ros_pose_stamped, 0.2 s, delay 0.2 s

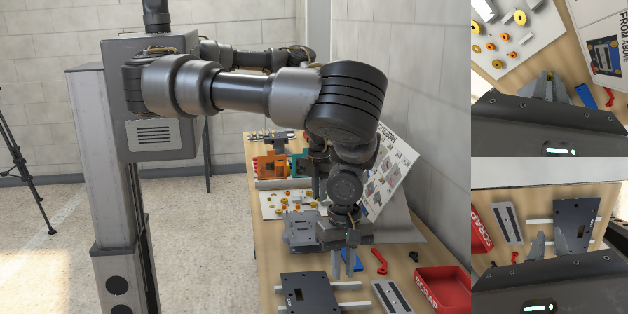R 438 -279 95, 0 0 -100, -98 -19 0, 19. L 466 131 91, 1 0 -100, 70 -71 1, 13. Base. Camera 232 -1069 637, -1 95 -32, 100 -1 -6
right_pose: {position: {x: 0.4378, y: -0.2789, z: 0.0950}, orientation: {x: 0.771, y: -0.637, z: -0.002, w: 0.000}}
right_gripper: {position: 0.0193}
left_pose: {position: {x: 0.4660, y: 0.1313, z: 0.0906}, orientation: {x: 0.926, y: 0.378, z: 0.003, w: 0.003}}
left_gripper: {position: 0.0126}
base: {forward: 0.0000, left: 0.0000, turn_left: 0.000}

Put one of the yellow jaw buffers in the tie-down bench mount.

right_pose: {position: {x: 0.4379, y: -0.2787, z: 0.0950}, orientation: {x: 0.771, y: -0.637, z: -0.002, w: 0.000}}
left_pose: {position: {x: 0.4290, y: 0.0414, z: 0.0884}, orientation: {x: 0.858, y: 0.514, z: 0.000, w: 0.001}}
left_gripper: {position: 0.0000}
base: {forward: -0.0001, left: 0.0000, turn_left: 0.000}
